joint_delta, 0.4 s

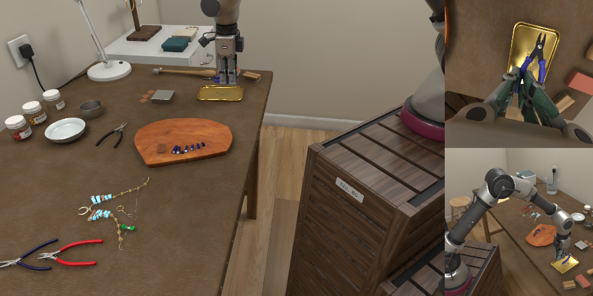R joints -37 39 97 0 45 -9, 774 219 72, 0 0 -100, 72 -70 0, 10. Camera -23 717 520, 68 -39 -61, -53 -85 -4

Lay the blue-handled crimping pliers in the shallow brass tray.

R502502499496499504490
